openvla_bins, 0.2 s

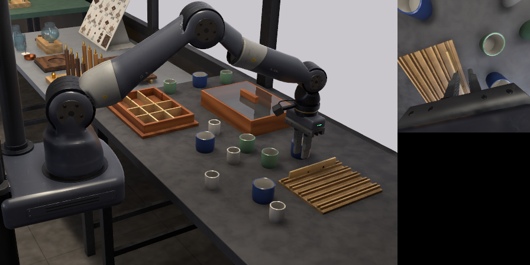R 288 54 1532, -3 90 44, -52 -39 76, 22. Base. Camera 790, 3 -90 -44

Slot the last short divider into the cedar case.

140 137 122 128 128 128 52 128 128 128
